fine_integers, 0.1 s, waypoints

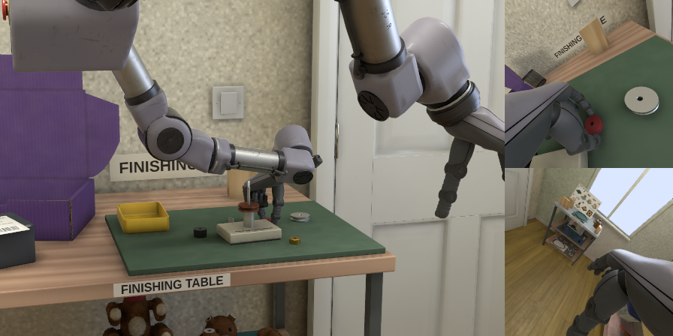R 487 -386 270, 0 0 -100, 100 0 0, 96, tips 15 -12 123, 26 105 124, 5 106 125, -16 106 122, -40 102 103. L 462 475 29, -1 2 -100, 37 -93 -2, 20, tips 14 -21 124, 22 -69 126, 5 -44 64, -12 -42 57, -28 -40 52. Base. Camera -78 -1260 524, 27 94 -20, 96 -28 0
48687,-38602,27050,-22209,-22218,2,9600,1501,-1203,12307,2592,10541,12444,500,10632,12533,-1610,10617,12174,-3972,10201,10319,46197,47476,2913,-30646,-5822,146,2013,1402,-2146,12411,2243,-6896,12556,500,-4422,6421,-1165,-4180,5719,-2763,-3973,5195,0,0,0

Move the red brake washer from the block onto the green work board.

48666,-38603,27173,-22210,-22218,1,9600,1499,-1201,12307,2592,10539,12445,500,10631,12533,-1610,10615,12175,-3972,10200,10320,46197,47476,4413,-30631,-5843,148,3088,1501,-1246,12411,2343,-7796,12556,500,-4322,6921,-1165,-4080,6119,-2763,-3873,5595,-7,42,0
